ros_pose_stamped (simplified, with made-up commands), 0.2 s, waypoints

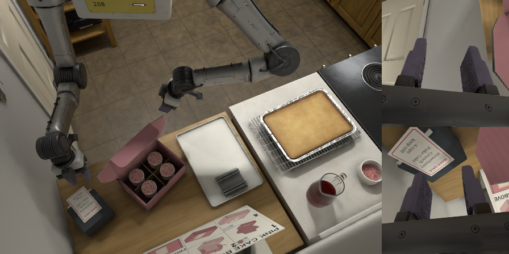R 522 -146 192, 22 24 -95, -29 94 17, 40. L 218 121 191, -5 -42 -91, 99 -11 0, 45. Base. Camera 888 240 1242, -48 -2 -88, -3 100 0
right_pose: {position: {x: 0.5220, y: -0.1456, z: 0.1915}, orientation: {x: -0.134, y: 0.977, z: 0.104, w: 0.128}}
right_gripper: {position: 0.0403}
left_pose: {position: {x: 0.2176, y: 0.1212, z: 0.1908}, orientation: {x: 0.727, y: 0.652, z: -0.160, w: 0.143}}
left_gripper: {position: 0.0452}
base: {forward: 0.0000, left: 0.0000, turn_left: 0.000}

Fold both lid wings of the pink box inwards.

right_pose: {position: {x: 0.5224, y: -0.1348, z: 0.1915}, orientation: {x: -0.135, y: 0.977, z: 0.104, w: 0.128}}
left_pose: {position: {x: 0.2314, y: 0.1198, z: 0.1908}, orientation: {x: 0.724, y: 0.655, z: -0.159, w: 0.144}}
base: {forward: 0.0001, left: 0.0001, turn_left: 0.000}
